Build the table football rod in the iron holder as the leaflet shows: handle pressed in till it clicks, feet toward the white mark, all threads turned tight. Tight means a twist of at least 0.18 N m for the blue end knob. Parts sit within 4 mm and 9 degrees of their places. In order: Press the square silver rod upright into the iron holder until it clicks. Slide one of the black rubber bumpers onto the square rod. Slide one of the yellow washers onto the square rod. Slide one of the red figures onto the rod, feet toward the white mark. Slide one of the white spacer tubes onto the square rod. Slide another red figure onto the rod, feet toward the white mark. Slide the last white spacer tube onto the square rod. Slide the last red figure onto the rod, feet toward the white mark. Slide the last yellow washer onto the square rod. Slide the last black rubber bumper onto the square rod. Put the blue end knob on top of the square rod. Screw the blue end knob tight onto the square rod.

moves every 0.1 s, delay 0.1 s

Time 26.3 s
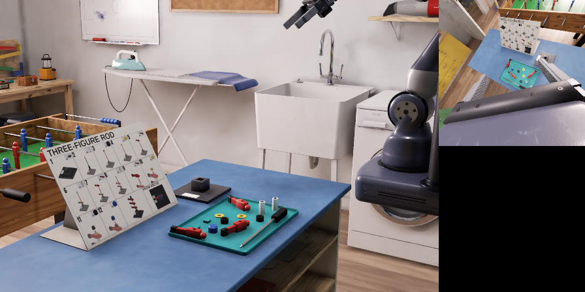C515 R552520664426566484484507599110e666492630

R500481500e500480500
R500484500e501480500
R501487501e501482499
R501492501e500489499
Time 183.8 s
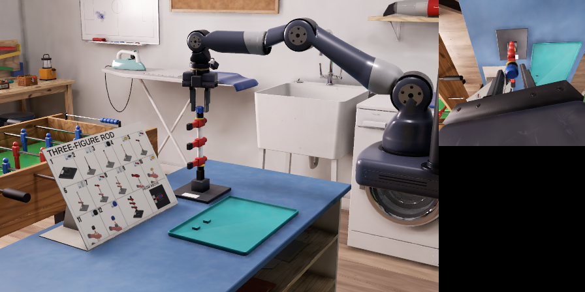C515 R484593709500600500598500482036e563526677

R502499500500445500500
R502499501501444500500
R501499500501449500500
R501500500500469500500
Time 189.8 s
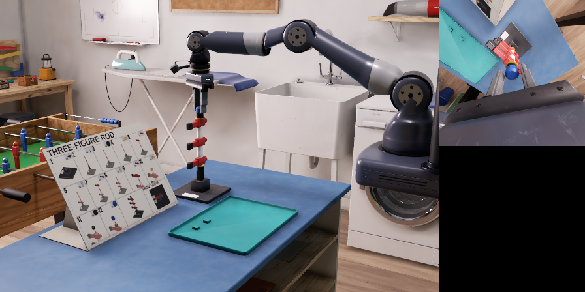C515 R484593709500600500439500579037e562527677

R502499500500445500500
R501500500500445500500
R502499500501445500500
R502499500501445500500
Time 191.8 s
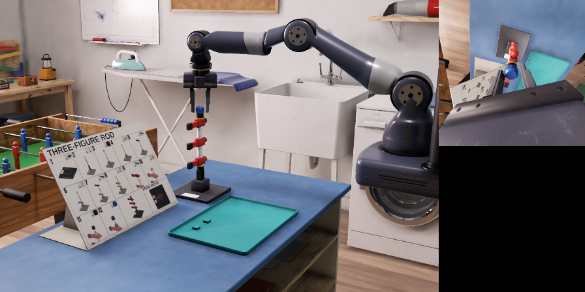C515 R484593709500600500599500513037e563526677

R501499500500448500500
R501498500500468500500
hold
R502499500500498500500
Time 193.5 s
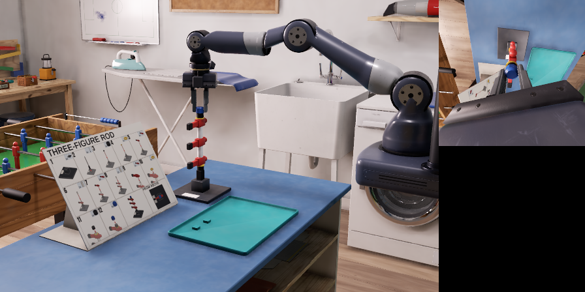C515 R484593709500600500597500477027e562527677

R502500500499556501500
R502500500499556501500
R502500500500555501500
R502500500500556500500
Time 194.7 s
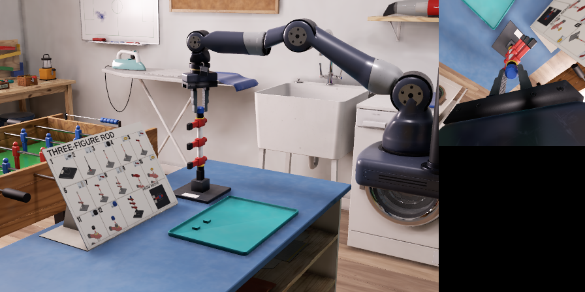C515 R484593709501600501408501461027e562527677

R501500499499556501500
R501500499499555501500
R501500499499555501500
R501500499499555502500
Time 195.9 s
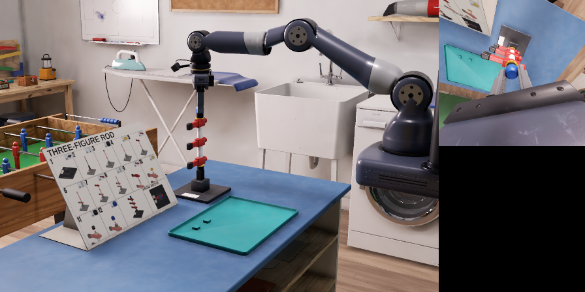C515 R484593709500600500490500599027e563527677

hold
R501500500500500500510
hold
hold
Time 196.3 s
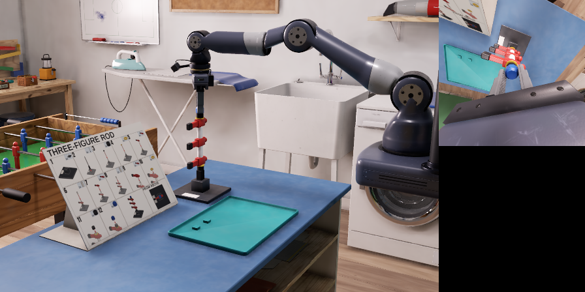C515 R484594709500600500490500599033e563527678

hold
R502498500500496500500
R502498500500476500500
R501499500500456500500
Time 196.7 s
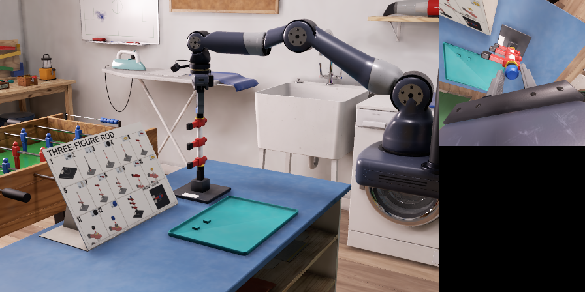C515 R484594709500600500483500599037e562527678

R501499500501447500500
R501499500501445501500
R501499500500443500500
R502500500500445500500
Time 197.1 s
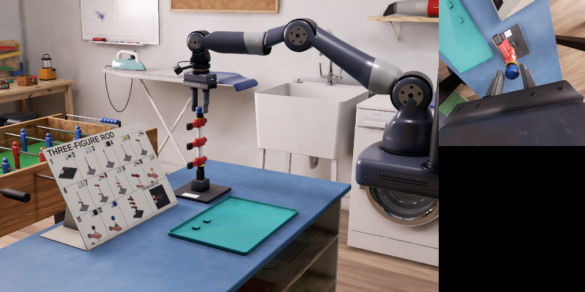C515 R484593709500600500417500556037e563526677

R502500500500446500500
R502498500501445500500
R501499500501444500500
R501499500500445500500
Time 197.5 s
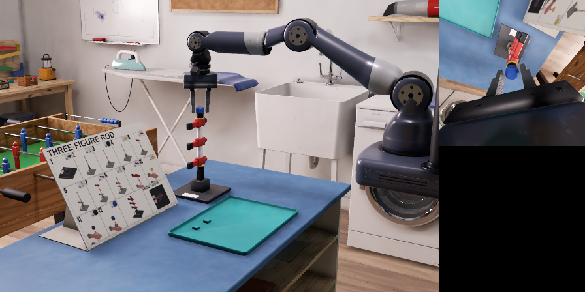C515 R484594709500600500403500477037e563526677

R501499500500444500500
R502499500501444500500
R502499500501446500500
R501499500501445500500
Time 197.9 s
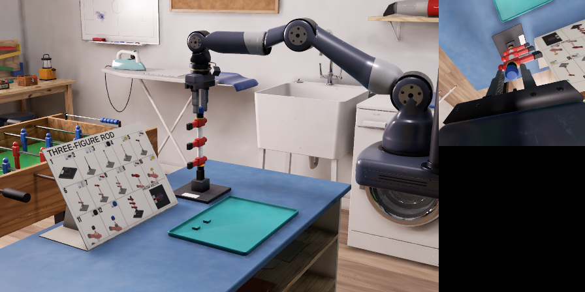C515 R484593709500600500452500412037e563526677

R501500500500443499500
R501499500500445499500
R502499500501445500500
R502498500501444501500
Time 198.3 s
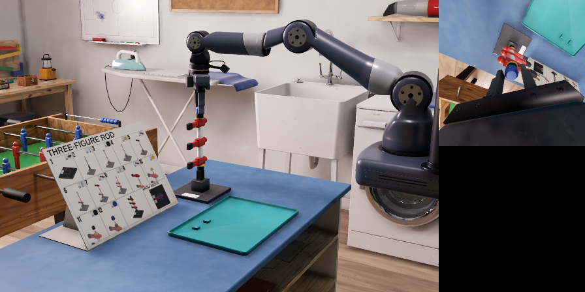C515 R484594709501600500533500406037e562528678

R501499500500445500500
R501500501500445500500
R502500500501445500500
R502498500501444500500
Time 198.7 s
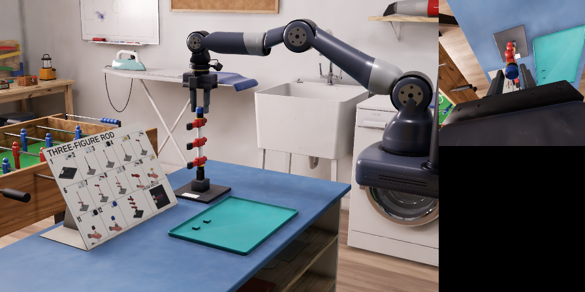C515 R484594709500600500592500462037e562527678

R501499500501445500500
R501500500500445500500
R501499500500444500500
R501499500501448500500
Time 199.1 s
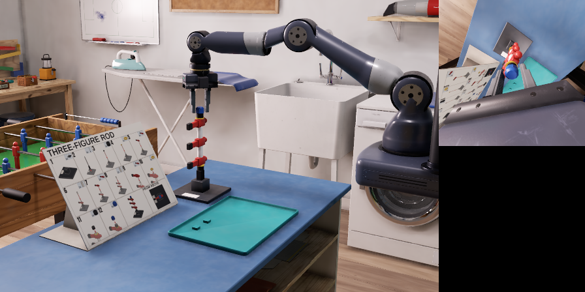C515 R484594709500600500590500543037e563527677

R502499500501468500500
R502499500500489500500
hold
R501499500500500500483
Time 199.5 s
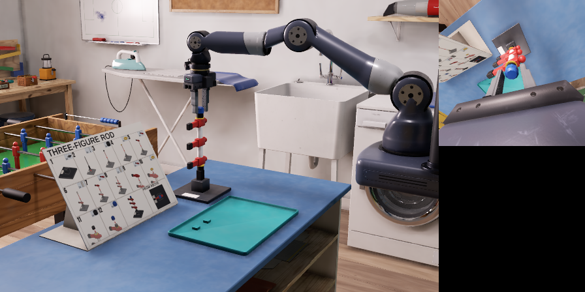C515 R484594709500600500567500574037e563527677

hold
hold
hold
hold
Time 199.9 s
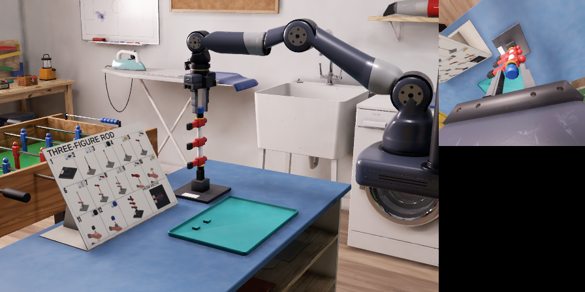C515 R484594709500600500567500574036e562527677

hold
hold
hold
hold
R501499500500500500490
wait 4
R501499500500523501500
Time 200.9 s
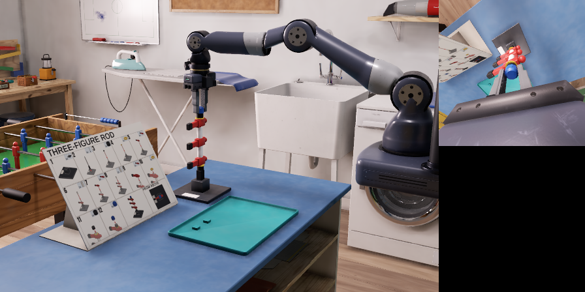C515 R484594709500600500567500574027e562527677

R501499500499547501500
R501499500499555501500
R501499500499555501500
R501499500499556501500
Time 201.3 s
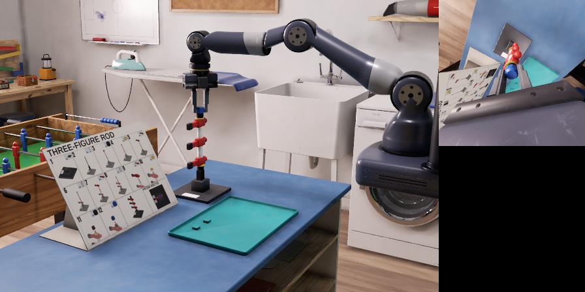C515 R484594709500600500598500519027e562527677

R501499500499556501500
R501499500500555501500
R501499500500555501500
R502499500500556501500
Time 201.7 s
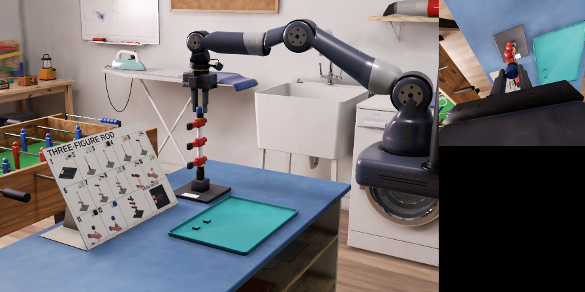C515 R484594709501600500580500440027e562527677

R502499500500556501500
R502499500500555501500
R502499500499556500500
R502499500499556500500
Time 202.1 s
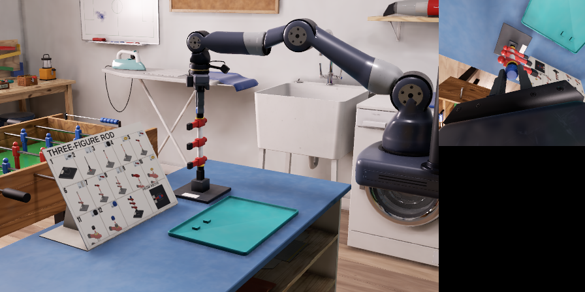C515 R484594709500600500508500400027e563527677

R502499500499555500500
R502499500499555501500
R502499499499557501500
R502499499499556501500
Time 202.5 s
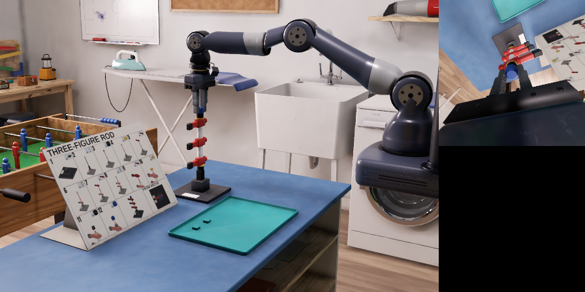C515 R484594709500600501431501427027e562527677

R502499499499555501500
R502499499499555501500
R501499499499556501500
R501499499499556501500
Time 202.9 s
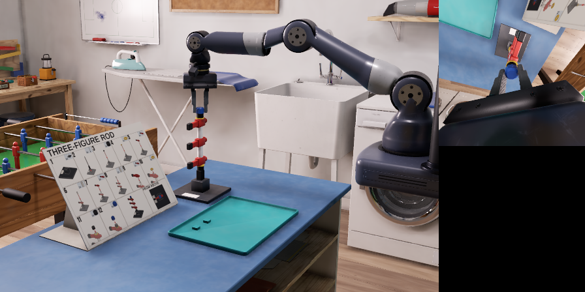C515 R484594709501600501400501502027e562527677

R501499499499556502500
R501500499499555502500
R501500500500555501500
R501500500500556501500
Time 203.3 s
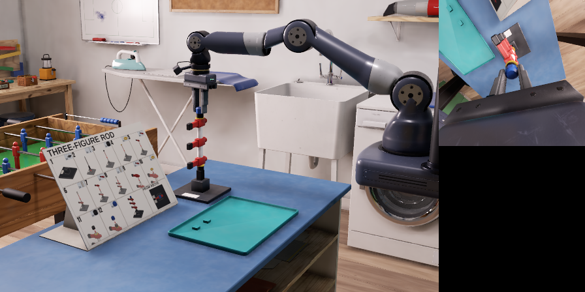C515 R484594709500600500435501576027e562527678

R501500500500552501500
R501499500500532501500
R501499500500512500500
hold
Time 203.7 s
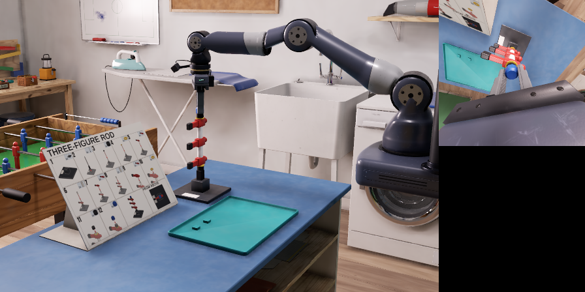C515 R484594709500600500489500599027e563527677

hold
R501499500500500500510
hold
hold
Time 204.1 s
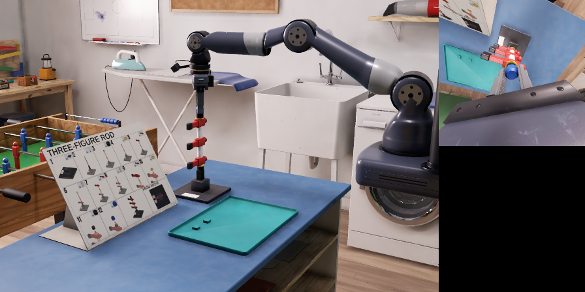C515 R484594709500600500490500599032e562527678

hold
R502499500500496500500
R502499500500477500500
R501499500500457500500
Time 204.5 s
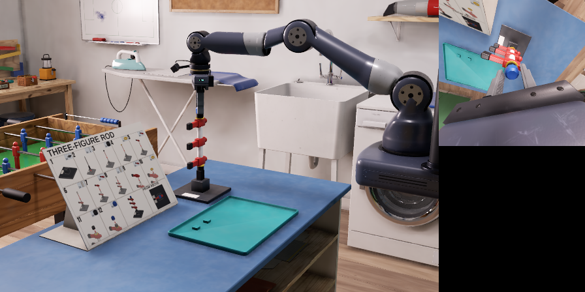C515 R484594709500600500483500599037e562527678

R501499500501448500500
R501500500501447501500
R502499500500447500500
R502499500500446500500
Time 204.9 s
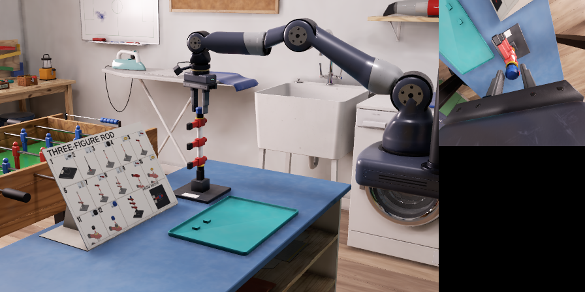C515 R484594709500600500420500559037e563527677

R501499500500445500500
R501499500500447500500
R501500500501447500500
R502499500501447500500
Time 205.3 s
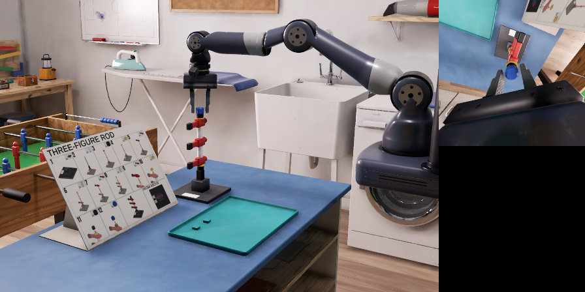C515 R484594709500600500402500482037e562527678

R502498500500447500500
R501499500500446500500
R501500500501447500500
R502499500501445500500
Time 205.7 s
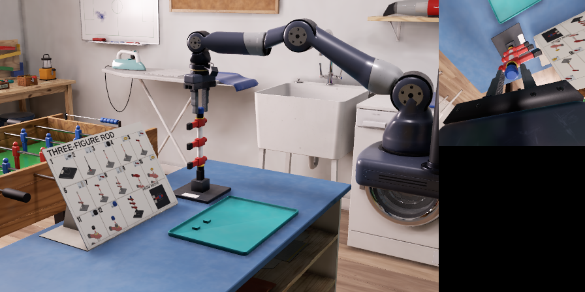C515 R484594709500600500445500416037e563527678

R502499500501447500500
R501499501501446500500
R501499500500446500500
R501499500500447499500
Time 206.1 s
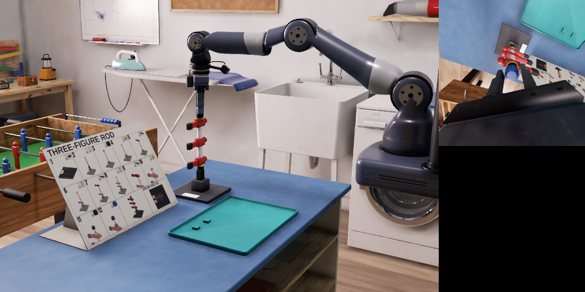C515 R484594709500600500522500403037e563526677

R502499500501446500500
R502499500501446500500
R502498500501445500500
R501500500500446500500
